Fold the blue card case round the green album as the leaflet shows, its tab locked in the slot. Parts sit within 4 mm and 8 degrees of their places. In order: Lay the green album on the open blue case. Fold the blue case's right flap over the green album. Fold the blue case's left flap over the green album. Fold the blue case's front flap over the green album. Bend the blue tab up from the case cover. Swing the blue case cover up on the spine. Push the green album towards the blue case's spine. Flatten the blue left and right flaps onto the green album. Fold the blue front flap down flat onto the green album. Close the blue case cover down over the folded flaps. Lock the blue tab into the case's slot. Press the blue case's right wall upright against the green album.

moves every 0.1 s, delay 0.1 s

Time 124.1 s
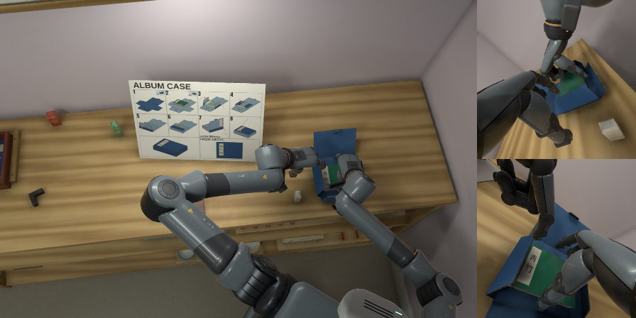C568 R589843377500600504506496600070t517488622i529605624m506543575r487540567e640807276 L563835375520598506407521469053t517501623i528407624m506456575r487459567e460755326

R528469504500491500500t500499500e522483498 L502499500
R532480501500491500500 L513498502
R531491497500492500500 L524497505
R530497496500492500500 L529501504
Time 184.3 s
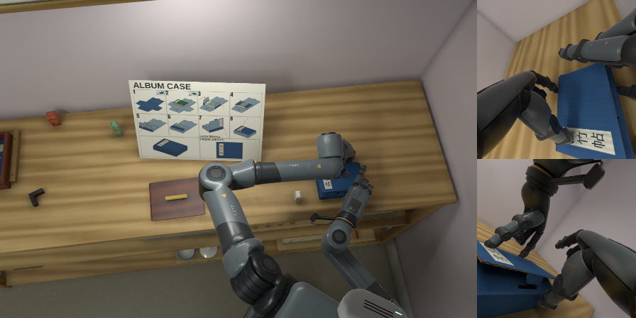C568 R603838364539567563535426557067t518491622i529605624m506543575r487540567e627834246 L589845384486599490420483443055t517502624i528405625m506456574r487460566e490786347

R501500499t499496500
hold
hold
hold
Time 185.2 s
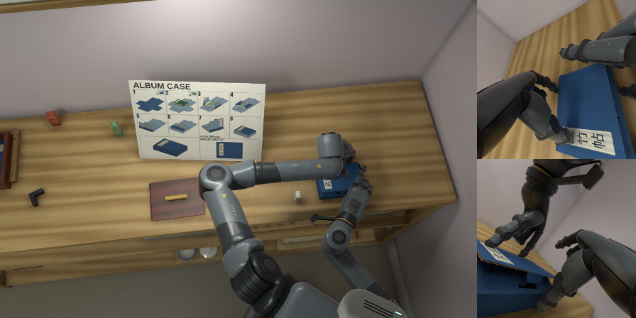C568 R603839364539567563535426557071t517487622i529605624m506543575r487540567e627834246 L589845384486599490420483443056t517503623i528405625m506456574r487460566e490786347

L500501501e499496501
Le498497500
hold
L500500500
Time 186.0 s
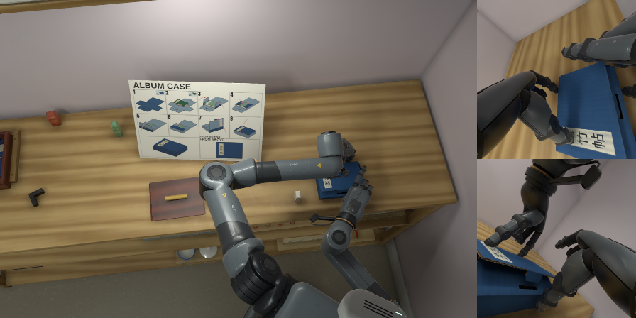C568 R603839364539567563535426557071t517487622i529605624m506543575r487540567e627834246 L589845384486598490420483443056t517503623i528405625m506456574r487460566e490785347

R500500501 L499501500501500498500
L499502499502499498500
L499502499502499498500
L499503499502500498500t500501500i500499500m500500501r500500501
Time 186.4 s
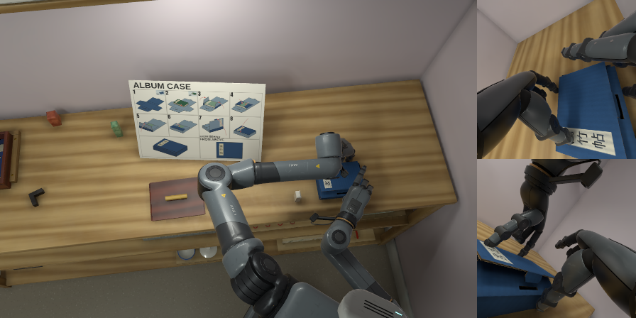C568 R603839364539567563535426557071t517487622i529605624m506543575r487540567e627834247 L589845384488599491420485442056t517503623i528405625m506456574r487460566e489785347

L499503499502500498500t500501500
L499503499501499498500m500500501
hold
Lt501500500
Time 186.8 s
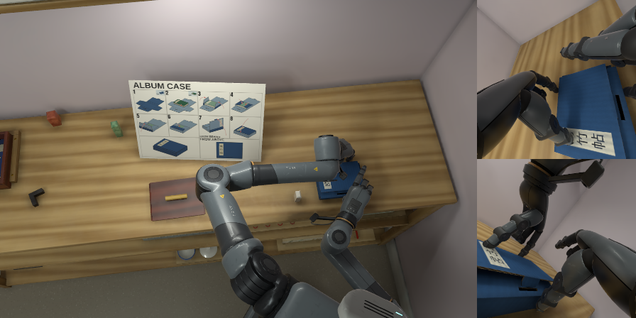C568 R603839364539567563535426557071t517487622i529605624m506543575r487540567e627834246 L589845384491599493420488441057t516503623i528404625m506456574r487460567e488786346

hold
Lt502500500
hold
L499503500499500501500
L500502499499500502500
L500501499499500501500
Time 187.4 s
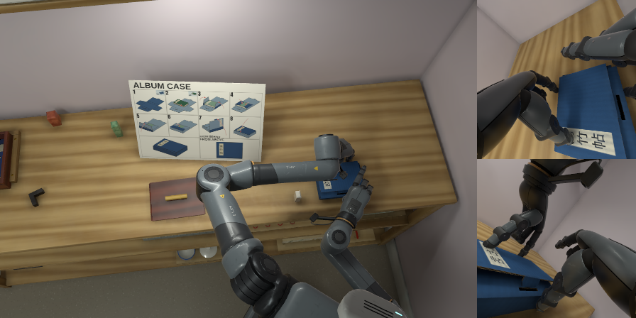C568 R603839364539567563535426557071t517487622i529605624m506543575r487540567e627834246 L589845384489599492420487442056t517503623i528404625m506456575r487460567e488786346

L500501498t502501501
L500500498500500500500
hold
Lt501500500i500501500
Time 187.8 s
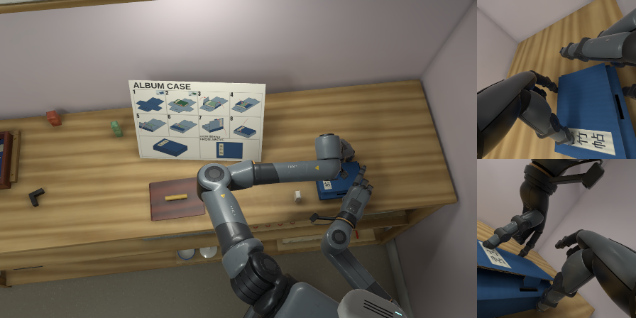C568 R602839364539567563535426557071t517487622i529605624m506543575r487540567e627834246 L589845384488599491420485442057t517504624i528404625m506456575r487460567e489786346

L500501499
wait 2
R500500501 Lt501499499
hold
R500499501
hold
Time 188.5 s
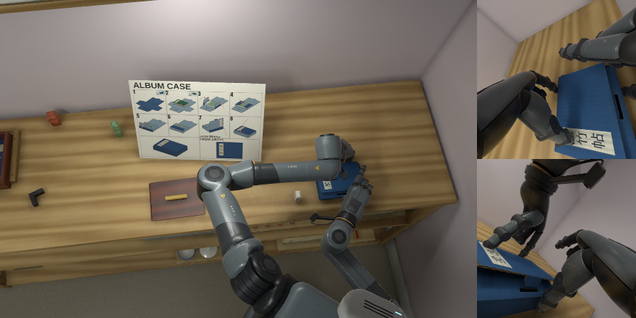C568 R602839364539567563535426557071t517487622i529605624m506543575r487540567e627834247 L589845384488599491420485442057t517504623i528404625m506456575r487460567e489786346

R500500501
Lt500498501
hold
hold
Rt502502501
Li500501501
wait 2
R500500501t502503501 Lt501498500
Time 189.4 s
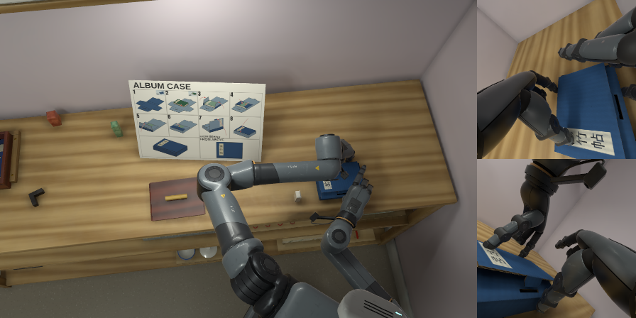C568 R602838364539567563535426557072t517486621i529605624m506543575r487540567e627834247 L589845384488599491420485442057t517504623i528404625m506456575r487460567e489786346

hold
Lt501497501
Li500502500
Rt502503501 Li500502499
hold
Rt502504501
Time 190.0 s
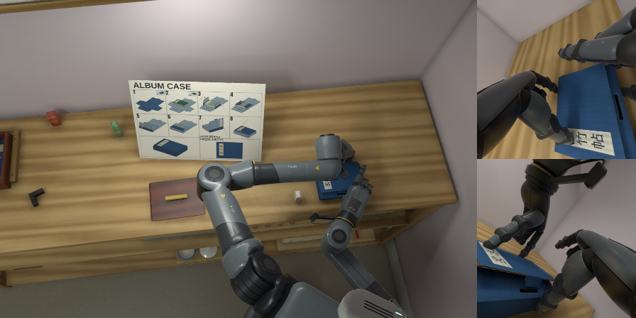C568 R602838365539567563535426557072t517486621i529605624m506543575r487540567e627834247 L589845384488599491420485442057t517504624i528405625m506456575r487460567e489786346

Li500501500
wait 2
Rt503504501 Lt501497500
Li500501501
Rt503505501
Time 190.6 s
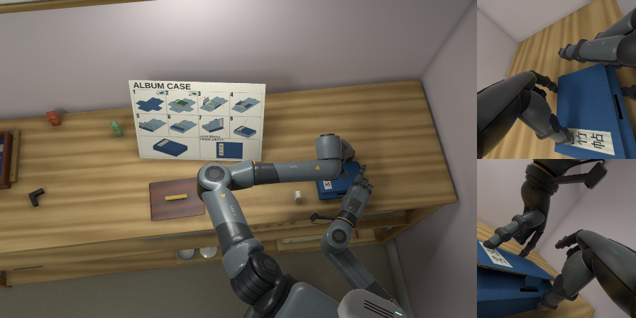C568 R603839365539567563535426557070t517488622i529605624m506543575r487540567e627834247 L589845384488599491420485442057t517503624i528405624m506456575r487460567e489786346

hold
hold
hold
Rt502503501 Lt500496500
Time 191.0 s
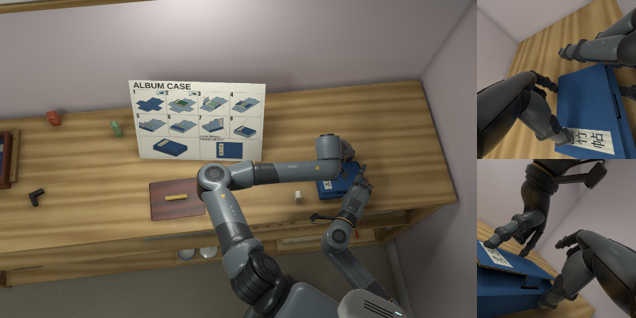C568 R602839365539567563535426557068t517490622i529605624m506543575r487540567e627834247 L589845384488599491420485441057t517503623i528404625m506456575r487460567e489786346

hold
Rt502502500 Li500502500
Lt500497501
hold
hold
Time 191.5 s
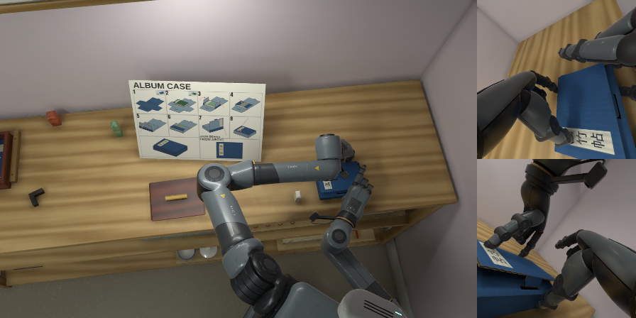C568 R603839365539567563535426557068t517490622i529605624m506543575r487540567e627834247 L589845384488599491420485441056t517503623i528404625m506456575r487460567e489786346

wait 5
Lt501498500
Lt501498501
hold
hold
hold
Lt501499500
